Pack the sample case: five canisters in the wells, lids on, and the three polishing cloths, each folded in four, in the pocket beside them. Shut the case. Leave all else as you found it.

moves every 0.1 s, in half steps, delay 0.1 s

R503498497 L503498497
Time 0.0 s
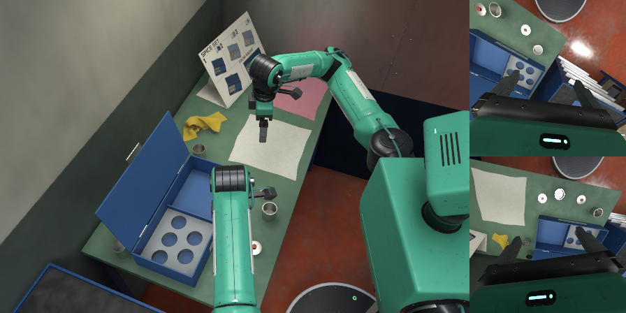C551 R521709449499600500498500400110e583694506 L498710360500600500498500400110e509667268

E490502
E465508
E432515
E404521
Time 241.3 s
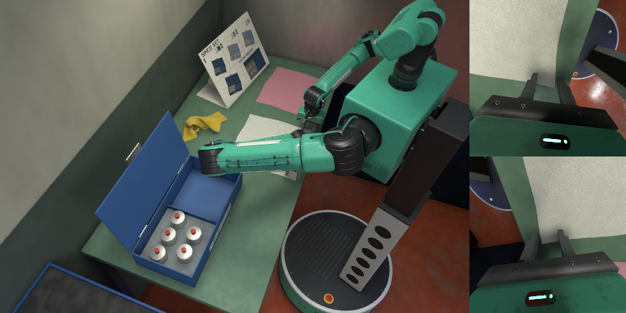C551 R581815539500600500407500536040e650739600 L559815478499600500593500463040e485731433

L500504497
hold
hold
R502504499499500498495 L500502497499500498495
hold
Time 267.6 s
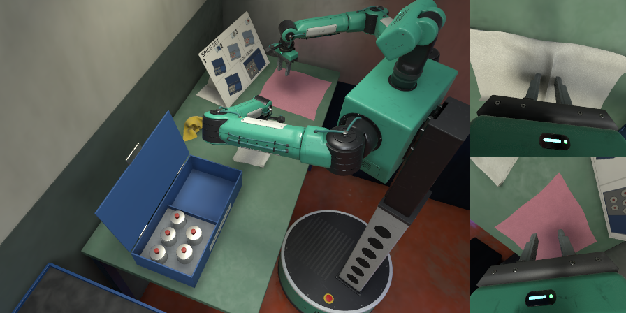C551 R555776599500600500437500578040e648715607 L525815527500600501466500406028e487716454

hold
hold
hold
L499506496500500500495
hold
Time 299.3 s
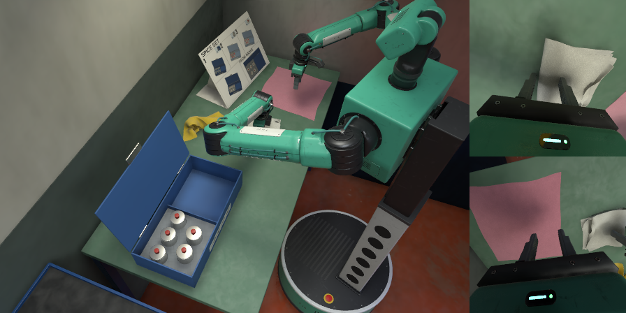C551 R570781582500600500464500407042e658709609 L527812534502600507525493597046e488726451

L500512497
L500510497
L500506497
hold
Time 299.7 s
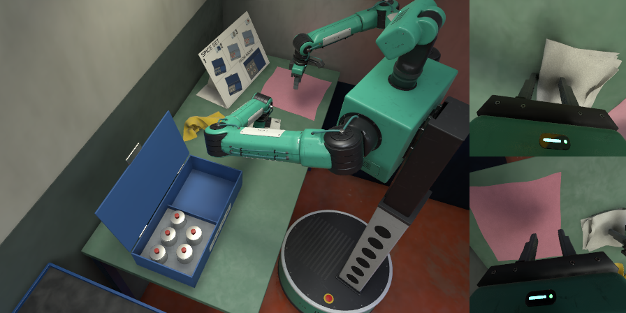C551 R570781582500600500464500407042e658709609 L527814534502600507524493597046e489728451

hold
L502502499502500499497
L501502502502500499492
L502502503
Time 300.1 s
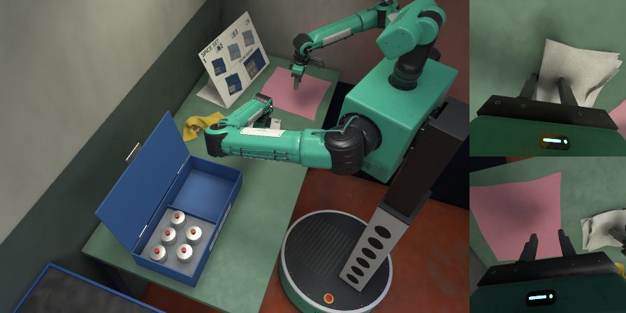C551 R570781582500600500464500407042e658709609 L527814534502600507524493597038e489728451

L502502503503500500495
L502502506
L503502505502500499495
L503502508
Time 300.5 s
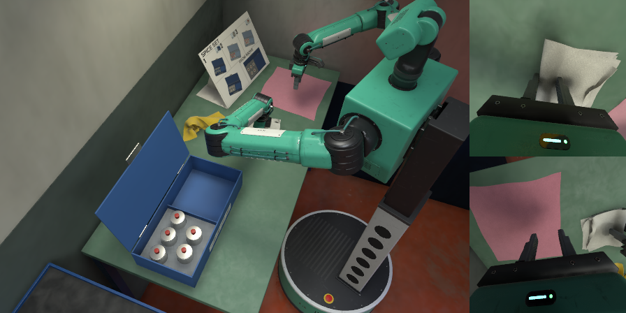C551 R570781582500600500464500407042e658709609 L527814534501600507524493597034e489728452

L503502505503500500495
L503502505
L503502505503502498496
L505502507
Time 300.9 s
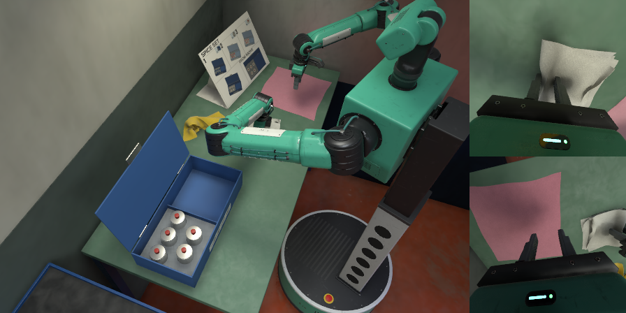C551 R570781582500600500464500407042e658709609 L527815535501600508524492597022e489728452

L503502505503500500494
L503502505
L502502503502500499495
L502502503
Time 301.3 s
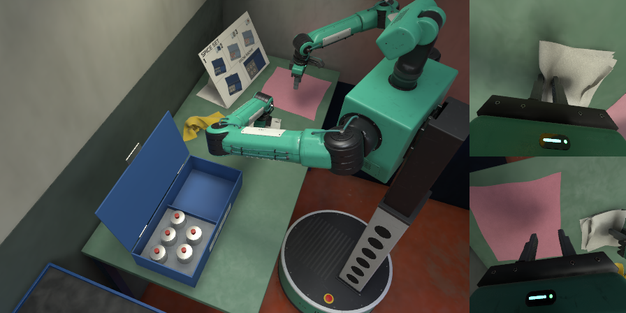C551 R570781582500600500464500407042e658709609 L528815537502600508525491597013e490728453

L502502503502500499494
L502502503
L501502504503500500497
hold
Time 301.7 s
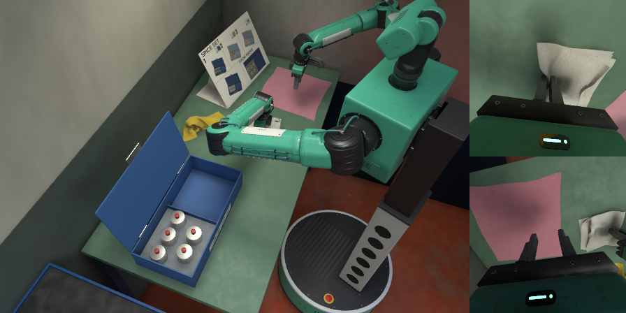C551 R570781582500600500464500407042e658709609 L528814538502600509524490596003e490729453

L501502502
hold
L500502500500500500497
hold
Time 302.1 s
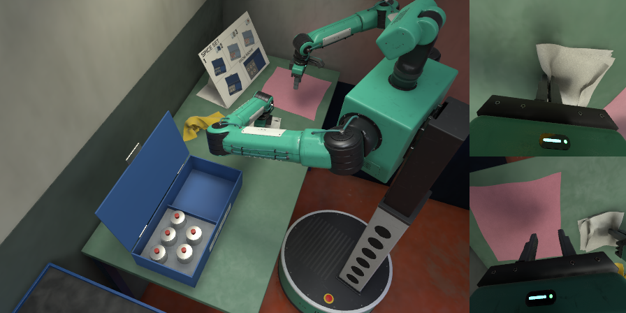C551 R570781582500600500464500407042e658709609 L528814539502599510524490596003e490729454

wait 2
L499500498
L500496500
L500492500497500500500
L501486502496500501500e502486516
L502478503494500502500
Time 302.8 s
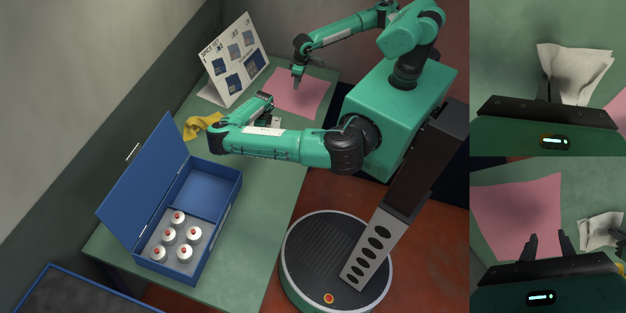C551 R570781582500600500464500407042e658709609 L528814539502600509524490596003e490729454

L502472503494500502500
L502468506494502502500
L503466508
L503460510497502502500
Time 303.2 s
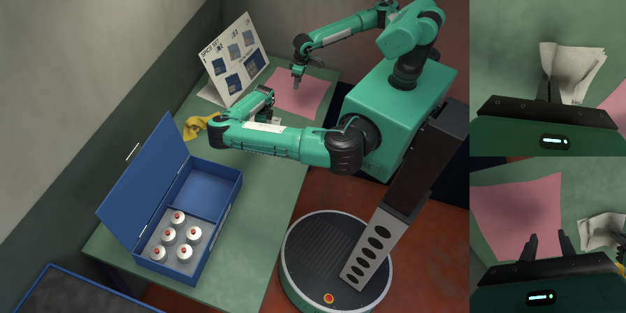C551 R570781582500600500464500407042e658709609 L529809540501600505525495597003e491724458

L504456512496502501500
L505456514496502501500
L505458511
L504456509498502501500
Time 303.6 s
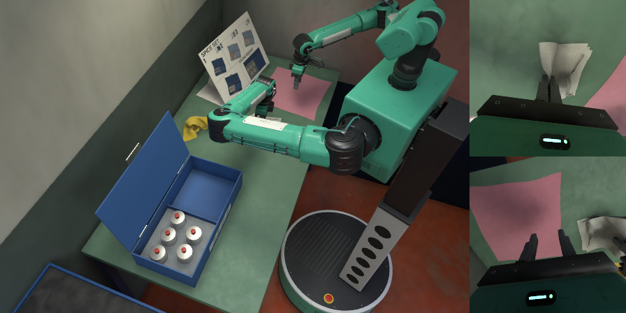C551 R570781582500600500464500407042e658709609 L529801543501600502526498596003e491720461

L503456508497504500500
L501454504498504501500
L501454502498504501500
L502454499498504501500
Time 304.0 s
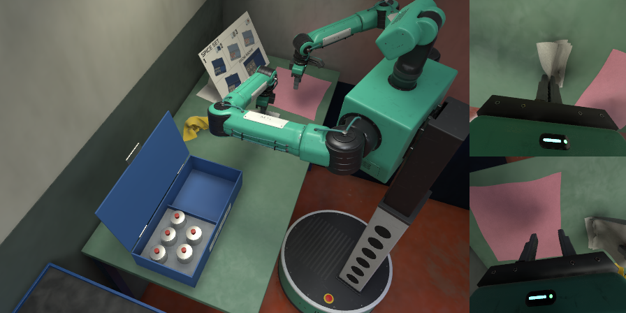C551 R570781582500600500464500407042e658709609 L530791546500600501529500596003e491715463

L502456499500504500500
L500458497500504500500
L498464497500504500500
L500476497
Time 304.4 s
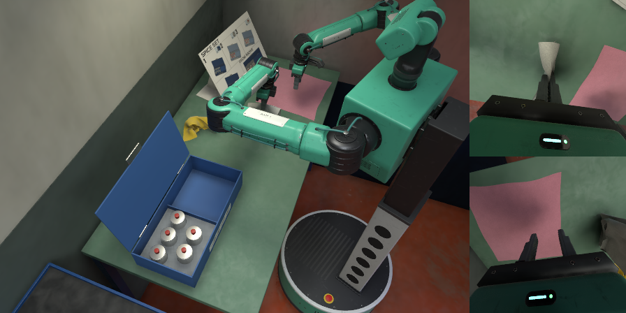C551 R570781582500600500464500407042e658709609 L530782546500600500531500595003e491710464

L500484497
hold
hold
hold
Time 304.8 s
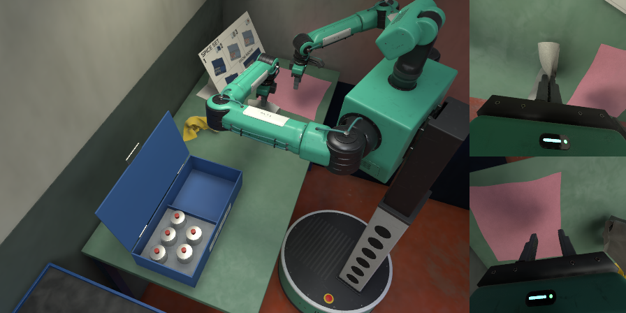C551 R570781582500600500464500407042e658709609 L530777546500600500532500595003e490708464

L500498497
hold
hold
hold
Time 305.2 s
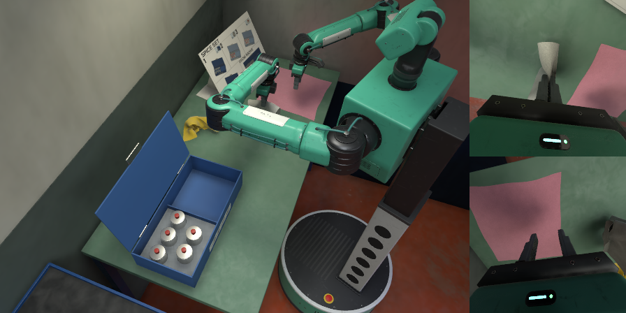C551 R570781582500600500464500407042e658709609 L530778546500600500532500595003e490708464

hold
hold
hold
hold
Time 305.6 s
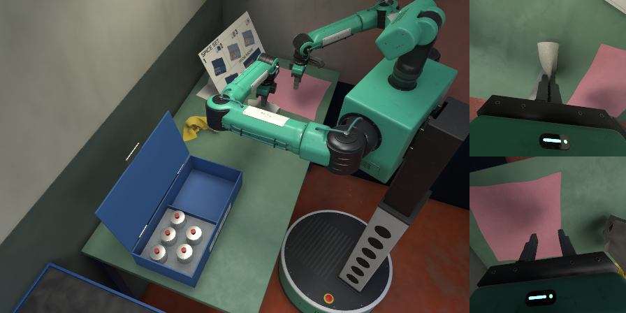C551 R570781582500600500464500407042e658709609 L530777546500600500532500595003e490708464

hold
hold
L497494492
L492490489500502500500
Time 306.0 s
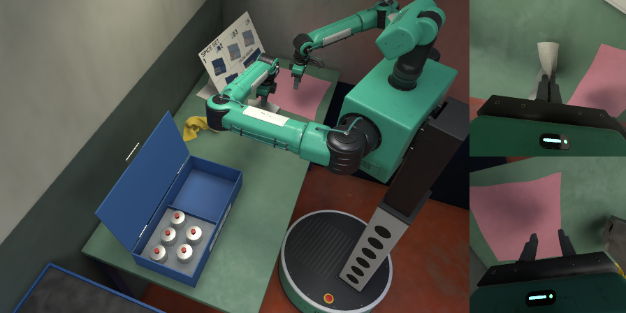C551 R570781582500600500464500407042e658709609 L530777546500600500532500595003e490708464

L486484483
L481478477
L474470470
L469464463500502500500
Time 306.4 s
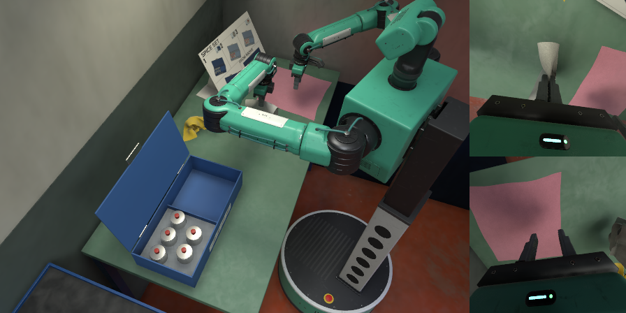C551 R570781582500600500464500407042e658709609 L527774542500600500533500594003e488706460

L465460461e480476458
L464458459499502498500e480474455
L464458459499502498500e481474452
L464460459500502500500
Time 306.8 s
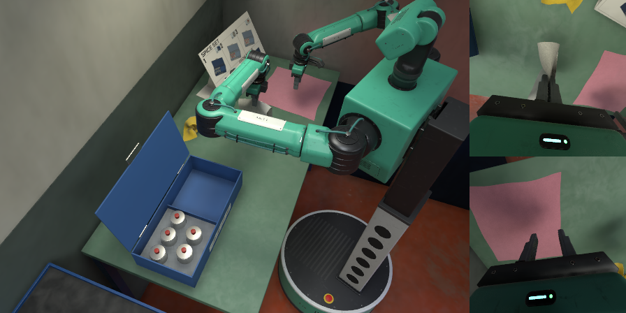C551 R570781582500600500464500407042e658709609 L519765534500600500535500594003e484701450

L464464457
L462466453
L463472448500502500500
L462476443
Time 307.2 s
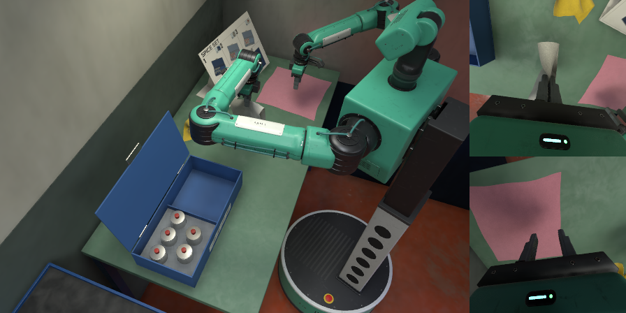C551 R570781582500600500464500407042e658709609 L512759526500600500535500594003e480697439

L462484439
L462490436
L463494433
L463494431
